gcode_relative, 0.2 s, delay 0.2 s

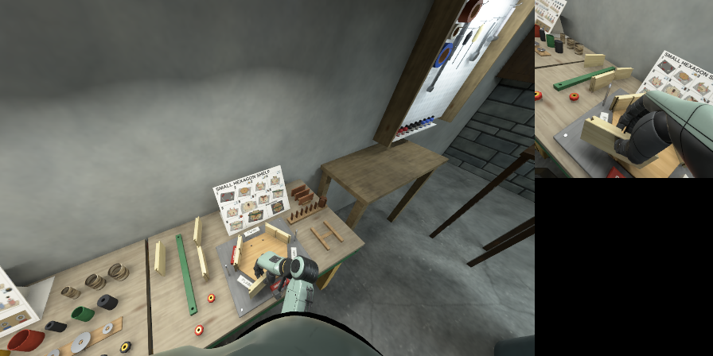R 342 182 125, -20 9 -98, 37 93 1, 12, tips 20 42 148, 31 72 150, 9 73 149, -14 51 67. Base. Head 28 42. Camera 104 39 939, 66 34 -67, 46 -89 0

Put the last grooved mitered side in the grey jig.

G91 G1 X12.8 Y-12.4 Z0.0 A0.2 B0.1 C-3.1 S0.0
